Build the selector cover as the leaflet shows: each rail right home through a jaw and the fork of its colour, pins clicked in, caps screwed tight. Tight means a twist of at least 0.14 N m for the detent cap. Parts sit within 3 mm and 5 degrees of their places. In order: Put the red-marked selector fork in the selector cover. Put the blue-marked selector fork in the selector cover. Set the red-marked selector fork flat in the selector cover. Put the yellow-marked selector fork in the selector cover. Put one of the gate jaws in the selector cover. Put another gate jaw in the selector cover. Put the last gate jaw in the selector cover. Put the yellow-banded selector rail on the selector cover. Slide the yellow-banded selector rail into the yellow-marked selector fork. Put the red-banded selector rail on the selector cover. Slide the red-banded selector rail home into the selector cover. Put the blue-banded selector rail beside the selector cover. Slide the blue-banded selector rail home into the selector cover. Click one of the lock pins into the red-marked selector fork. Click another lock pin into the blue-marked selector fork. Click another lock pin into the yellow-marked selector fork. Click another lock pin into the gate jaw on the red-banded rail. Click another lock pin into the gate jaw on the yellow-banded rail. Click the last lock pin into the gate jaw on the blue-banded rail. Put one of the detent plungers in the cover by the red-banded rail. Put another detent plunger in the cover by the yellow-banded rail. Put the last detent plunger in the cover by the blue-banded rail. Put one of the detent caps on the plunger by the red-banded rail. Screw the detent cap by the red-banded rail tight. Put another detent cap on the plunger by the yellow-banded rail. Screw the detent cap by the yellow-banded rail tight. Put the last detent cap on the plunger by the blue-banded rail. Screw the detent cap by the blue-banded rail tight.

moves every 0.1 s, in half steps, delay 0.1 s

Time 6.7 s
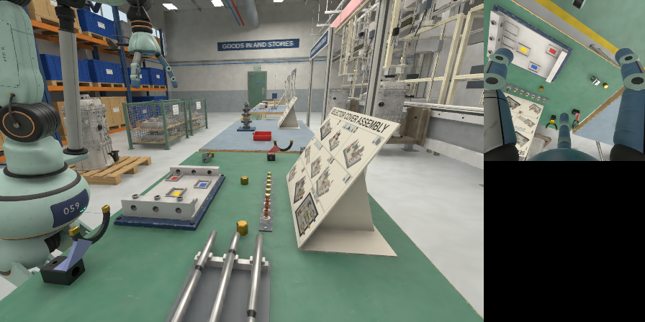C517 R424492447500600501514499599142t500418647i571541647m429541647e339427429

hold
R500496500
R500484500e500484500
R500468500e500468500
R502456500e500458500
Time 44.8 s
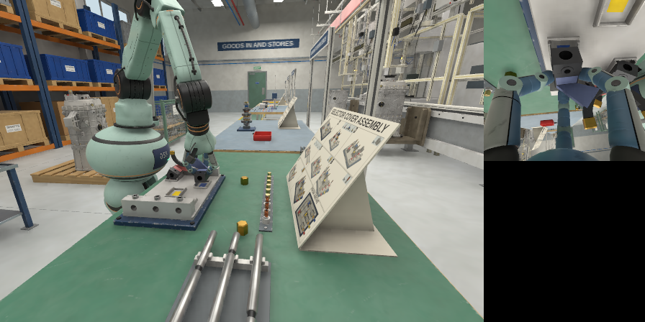C517 R470559425496590543422470555031t500477645i525515648m484508647e440436442

R500506500
R500506500
R500508500
R500508500
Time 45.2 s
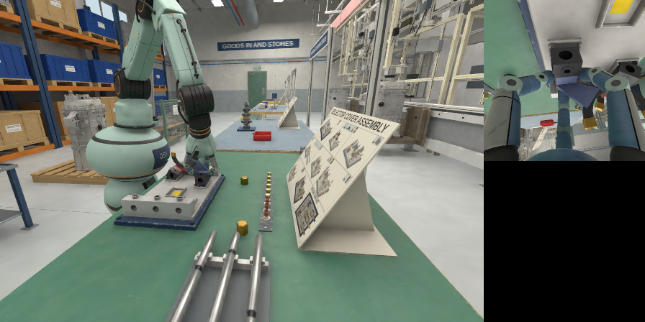C517 R470561425495590544422469554031t500477645i525515648m484508647e440438441

R500506500
R500504500
R500504498
R500500496
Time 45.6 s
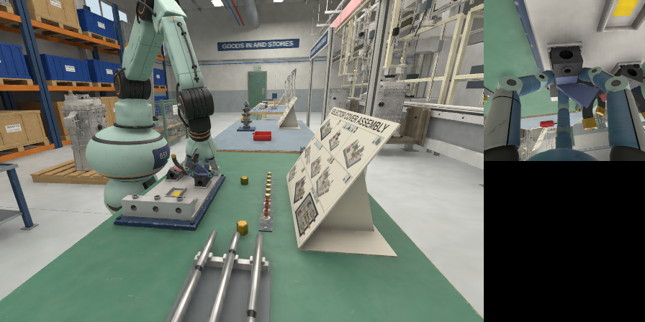C517 R470563425495590544422469554031t500477645i525516648m485507647e441439440

R500500494
R500500498494500502500
R502502502488500502500
R502502502486500502500
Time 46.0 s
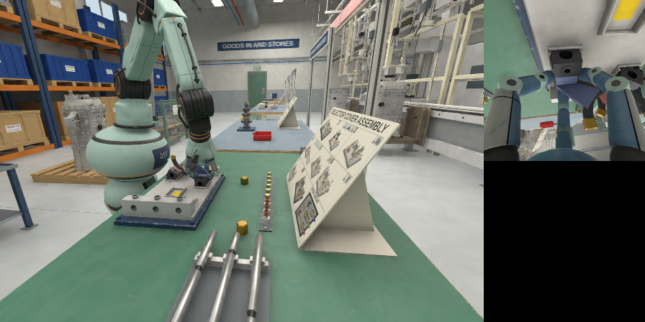C517 R470564425495591542422470555030t500477645i525516648m485507647e441438442

R502502502486498502500
hold
R500500498496500502500
hold
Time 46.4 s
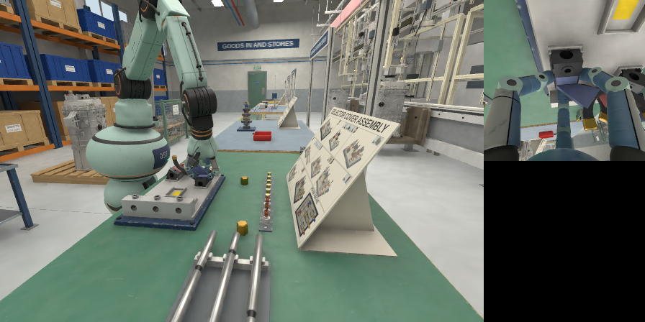C517 R470564426494594535422474557030t500477645i525516648m484507647e442436444

hold
R500502498t500510496i486489494m501501500
Rt500503499i495496498m500501500
R500500498t500499500i501500500m499500500
Rt500496500i503501500m498500499
Rt500495500i504501499m496501499
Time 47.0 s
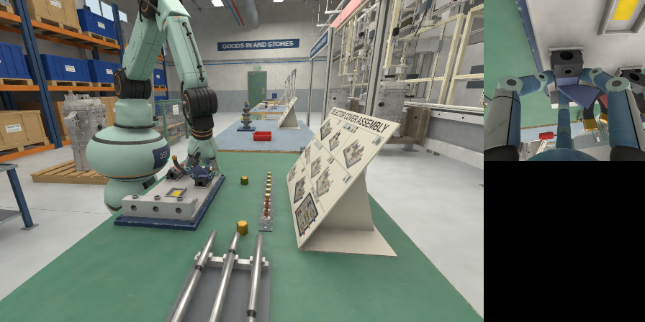C517 R470565426493594534422474557034t500476645i526518648m483509647e442436444

Rt500487501i508502499m485509499
Rt500491501i505501499m487509500
Rt500496501i501500499m491507500
R500496500i499499499m498503500
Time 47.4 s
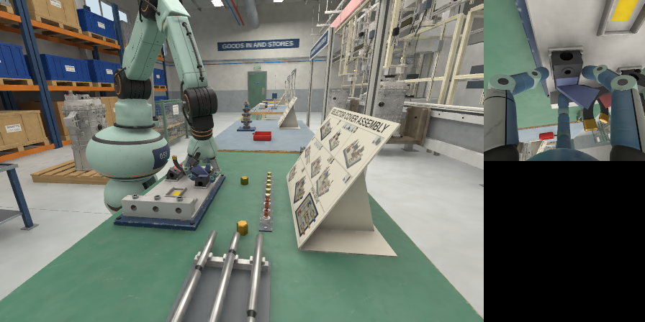C517 R470565425493594534422474557055t500465646i532519647m470516646e442436444

R500480500
R500456500i499499500
R500428500500498498500t500499500
R500408502500488496500
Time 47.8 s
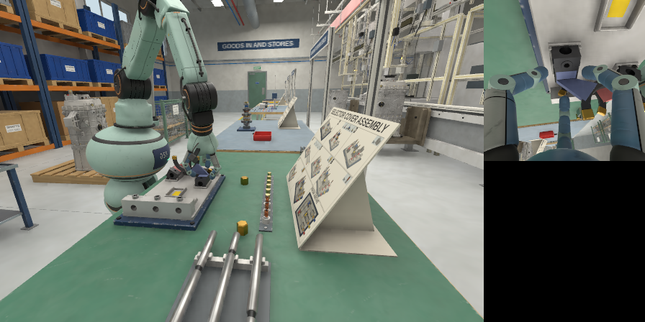C517 R470558425493594534422474557054t500466646i531518647m470518646e439431447

R500418508502452490500
R498444512505414484500
R498470512507398482500
R496484514509394482500
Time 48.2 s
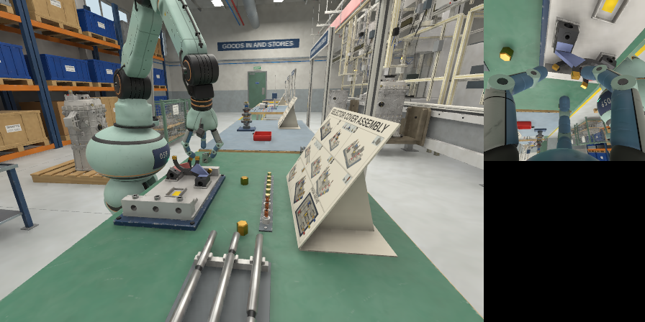C517 R470543427488594531403482518055t500465646i530518647m470518646e436423454

R494492514511394482500
R494492514515392482500
R496492514517392485500
R496494514518394487500
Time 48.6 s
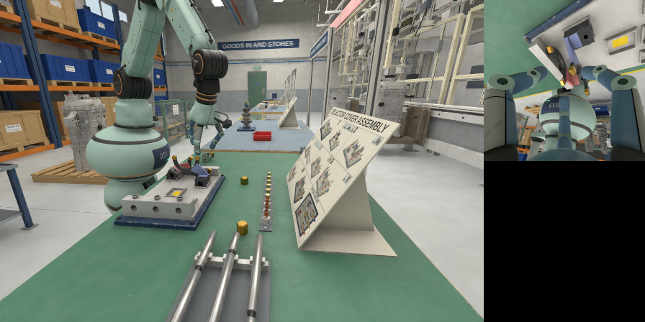C517 R468541430478594525419497441055t500465646i530518647m470518646e437422458

R496494514522396489500
R496492514524394491500
R496492514528394493500
R496492514530396495500
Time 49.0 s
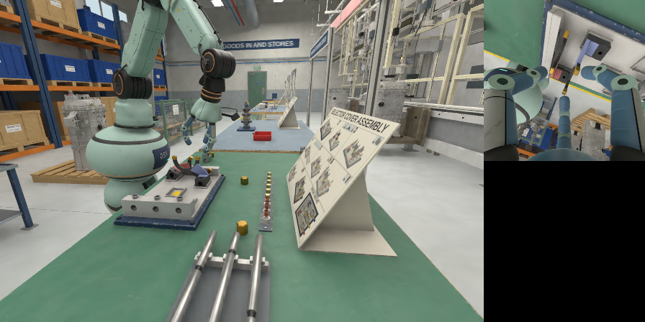C517 R467539433468593519485515402055t500465646i530518647m470518646e439422462

R496494512534398495500
R494492514536398497500
R494492514538398499500
R496492514540400501500
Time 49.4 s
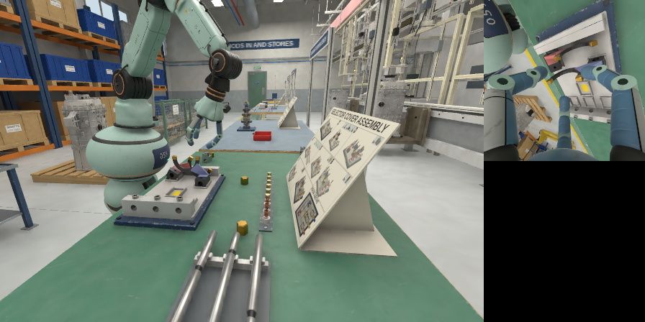C517 R465537435458590513556537426055t500465646i530518647m470518646e441422464

R496494514544402501500
R496496514544406503500
R496502512542416505500
R496512510538428505500
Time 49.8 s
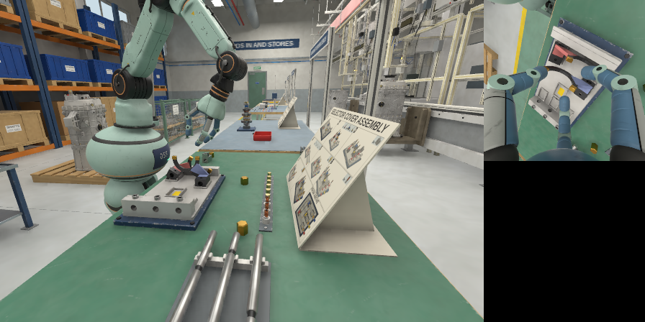C517 R464536438449586507586551495055t500465646i530518647m470518646e443423467

R496530508530444505500
R498544506522460505500
R500542504512478502500
R500532502504492500500
